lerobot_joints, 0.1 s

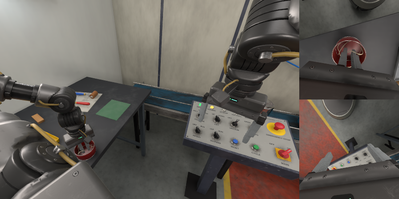R joints 139 -12 -114 85 -57 51 -168, 451 72 307, 0 0 -100, 0 100 0, 110. L joints 37 109 -66 134 -60 -7 -162, 203 543 29, 0 0 -100, -99 16 0, 13. Torso joints 727. Base. Camera 117 58 581, 63 54 -56, 65 -76 0
{"right_j1.pos": 139.3, "right_j2.pos": -11.8, "right_j3.pos": -114.0, "right_j4.pos": 85.1, "right_j5.pos": -57.4, "right_j6.pos": 50.7, "right_j7.pos": -168.4, "right_grip.pos": 100, "left_j1.pos": 37.0, "left_j2.pos": 108.7, "left_j3.pos": -66.4, "left_j4.pos": 134.1, "left_j5.pos": -59.6, "left_j6.pos": -7.4, "left_j7.pos": -162.3, "left_grip.pos": 12, "t1.pos": 726.6, "forward.pos": 0.0, "left.pos": 0.0, "turn_left.pos": 0.0}

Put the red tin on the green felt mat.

{"right_j1.pos": 139.3, "right_j2.pos": -11.7, "right_j3.pos": -113.9, "right_j4.pos": 85.3, "right_j5.pos": -57.4, "right_j6.pos": 50.6, "right_j7.pos": -168.4, "right_grip.pos": 100, "left_j1.pos": 37.6, "left_j2.pos": 111.1, "left_j3.pos": -63.0, "left_j4.pos": 134.8, "left_j5.pos": -61.8, "left_j6.pos": -3.7, "left_j7.pos": -161.5, "left_grip.pos": 12, "t1.pos": 726.6, "forward.pos": 0.0, "left.pos": 0.0, "turn_left.pos": 0.0}
